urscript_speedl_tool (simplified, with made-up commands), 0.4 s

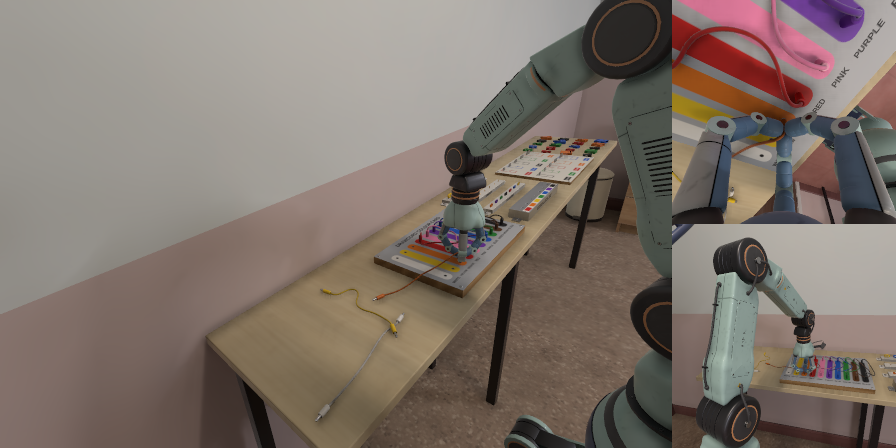R 267 457 727, 0 100 0, 68 0 -73, 4, tips 0 -10 132, 8 5 132, -9 5 132. Base. Camera 495, -4 42 91, 100 9 0

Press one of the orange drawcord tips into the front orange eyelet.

speedl(in_tool([0.001, 0.000, 0.015, 0.00, 0.00, 0.00]), a=5)
rq_move(255)
set_thumb([0.000, 0.006, -0.003])
set_index([-0.006, -0.004, -0.005])
set_middle([0.006, -0.003, -0.005])
set_base([0.000, 0.000, 0.000])
